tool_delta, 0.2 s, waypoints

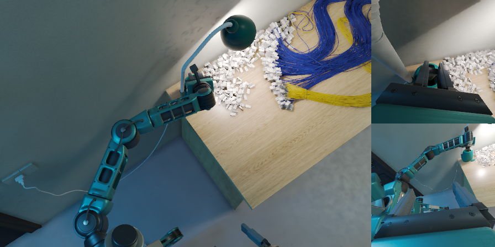R 121 1086 75, -62 44 65, 77 22 59, 94. L 32 1333 704, -16 64 75, 98 0 20, 24. Camera 1496, 0 93 36, 100 0 0

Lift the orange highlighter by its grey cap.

R500500500 L511501489500500500476
